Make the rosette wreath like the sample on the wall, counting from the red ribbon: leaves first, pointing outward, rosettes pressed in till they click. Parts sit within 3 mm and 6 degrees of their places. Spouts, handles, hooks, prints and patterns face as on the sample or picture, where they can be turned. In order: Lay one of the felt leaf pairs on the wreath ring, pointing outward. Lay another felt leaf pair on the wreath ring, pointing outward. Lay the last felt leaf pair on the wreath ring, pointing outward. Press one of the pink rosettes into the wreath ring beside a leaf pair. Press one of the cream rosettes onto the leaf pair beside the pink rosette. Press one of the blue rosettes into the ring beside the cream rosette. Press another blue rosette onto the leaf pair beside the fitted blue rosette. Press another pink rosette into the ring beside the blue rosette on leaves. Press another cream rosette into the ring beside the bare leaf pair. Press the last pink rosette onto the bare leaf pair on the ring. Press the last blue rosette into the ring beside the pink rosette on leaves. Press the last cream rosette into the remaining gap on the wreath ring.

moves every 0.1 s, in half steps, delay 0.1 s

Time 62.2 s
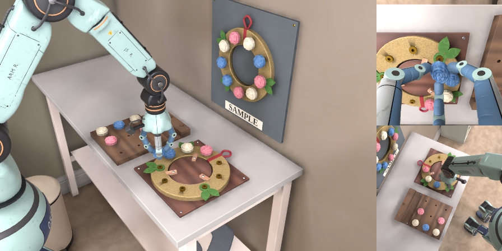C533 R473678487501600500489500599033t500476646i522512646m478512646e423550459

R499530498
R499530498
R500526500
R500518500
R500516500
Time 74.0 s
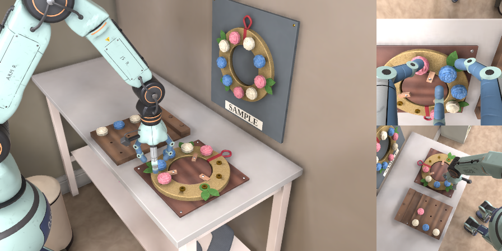C533 R469682481501600500489500599060t500462647i533519647m467519646e423550456

R426500584
R426500584
R427500581
R427500581
R427502581
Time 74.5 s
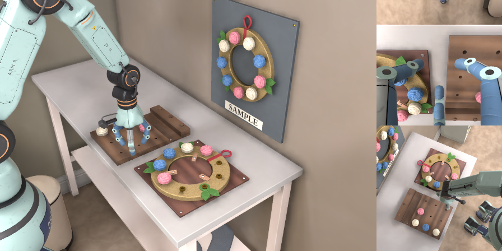C533 R449682504501600500490500599060t500462647i533519647m467519646e416548466

R426502584
R429502582
R428506583
R427512581
R430518579
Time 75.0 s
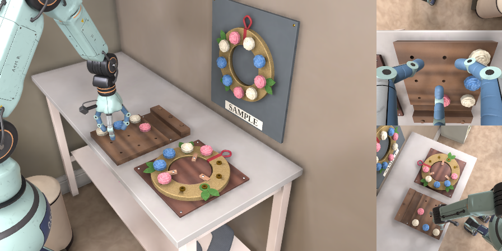C533 R428683527501600500490500599060t500462647i533519647m467519646e409550477

R440518569
R457514550
R473510529
R486506512
hold
